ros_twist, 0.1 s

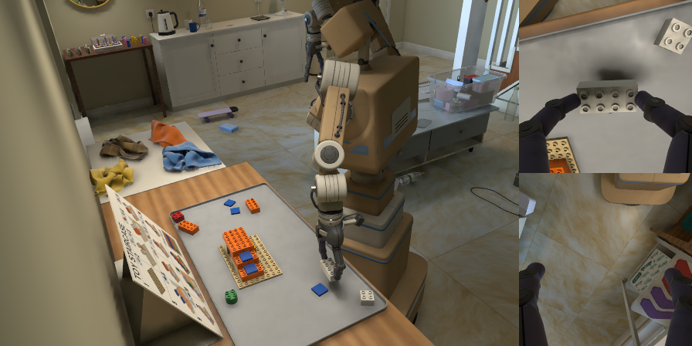R 348 -213 272, 0 0 -100, 0 100 0, 126, tips 0 -74 146, 0 74 147. L -165 638 68, 0 0 -100, -79 62 1, 57, tips 0 39 145, 0 -34 146. Base. Camera -531 1361 814, 54 -68 -50, -81 -58 -8

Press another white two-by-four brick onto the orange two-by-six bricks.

right_twist: {linear: {x: 0.005, y: 0.001, z: -0.002}, angular: {x: 0.00, y: 0.00, z: 0.00}}
right_gripper: {position: 0.126}
right_thumb: {thumb_x: 0.000, thumb_y: 0.000, thumb_z: 0.000}
right_index: {index_x: 0.000, index_y: 0.000, index_z: 0.000}
left_twist: {linear: {x: 0.232, y: 0.015, z: 0.043}, angular: {x: -0.06, y: -0.01, z: -1.07}}
left_gripper: {position: 0.042}
left_thumb: {thumb_x: 0.000, thumb_y: 0.000, thumb_z: 0.000}
left_index: {index_x: 0.000, index_y: 0.000, index_z: 0.000}
cmd_vel: {linear: {x: 0.000, y: 0.000}, angular: {z: 0.00}}
